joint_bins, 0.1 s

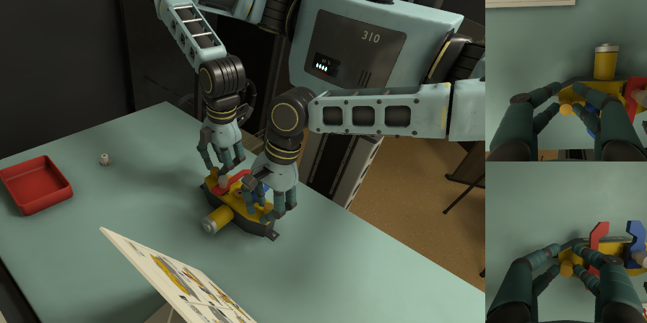R joints 106 39 -117 118 -82 71 166, 378 -118 77, -9 1 -100, 5 100 0, 15, tips 19 -16 131, 19 16 131, -19 18 131, -19 -17 131. L joints 105 22 -114 108 -87 67 -9, 417 37 77, 8 -1 -100, -5 -100 0, 14, tips 19 16 131, 19 -14 131, -19 -17 132, -19 17 131. Torso joints 704. Base. Camera 796 229 524, -65 -45 -62, -64 76 12

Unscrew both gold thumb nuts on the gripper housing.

128 128 128 128 128 128 129 15 128 128 128 128 127 127 128 127 127 128 129 127 128 128 128 128 128 128 127 19 128 127 128 128 129 128 128 128 128 128 128 128 128 128 128 128
